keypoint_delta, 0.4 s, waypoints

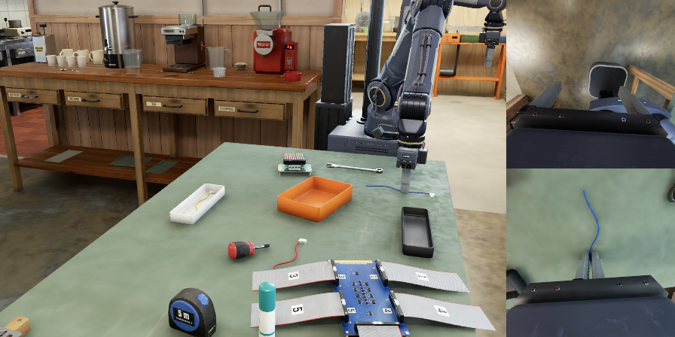R 408 484 1200, 0 100 0, 40 0 92, 5. L 907 239 1881, 0 100 0, -38 0 -92, 110. Base. Camera 496, 0 33 94, 100 0 0

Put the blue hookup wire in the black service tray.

R500500500503500504498500494 L500500500 B500500500
